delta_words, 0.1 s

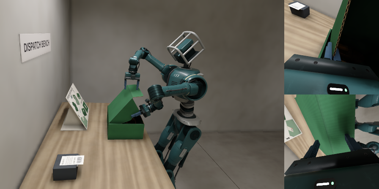R -45 386 1417, 0 100 0, 98 0 19, 83. L -12 551 1269, -88 40 -25, -31 -10 94, 2. Base. Camera 733, 3 29 96, 99 -10 0

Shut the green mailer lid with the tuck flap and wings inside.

R left 4 down 32 tipaway 0 open 1 L down 1 tipright 2 close 2 B500500500
